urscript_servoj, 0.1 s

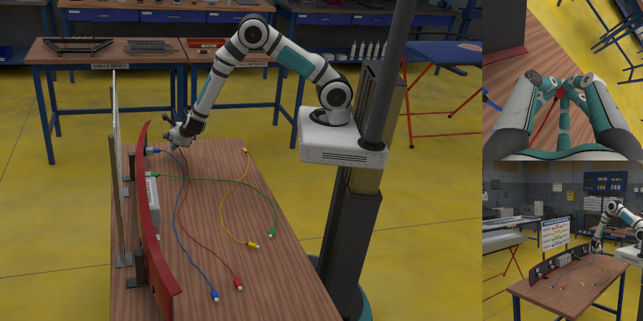R joints -2 52 105 79 -41 78, 668 -138 71, 44 -63 -64, -89 -39 -23, 16, tips 0 -17 143, 13 -4 141, 7 10 141, -7 18 143, -16 -10 143. Torso joints 786. Base. Camera 311 1441 910, 4 -87 -50, -99 -8 7
servoj([-0.0381, 0.9055, 1.8334, 1.3701, -0.7195, 1.3565])
rq_move(229)
set_thumb([0.000, -0.017, 0.143])
set_index([0.013, -0.004, 0.141])
set_middle([0.007, 0.010, 0.141])
set_ring([-0.007, 0.018, 0.143])
set_little([-0.016, -0.010, 0.143])
set_torso([0.786])
set_base([0.000, 0.000, 0.0000])

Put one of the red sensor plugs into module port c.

servoj([-0.0372, 0.8850, 1.8439, 1.3820, -0.7183, 1.3399])
rq_move(253)
set_thumb([0.000, -0.017, 0.142])
set_ring([-0.008, 0.011, 0.141])
set_little([-0.012, -0.004, 0.140])
set_base([0.000, 0.000, 0.0001])
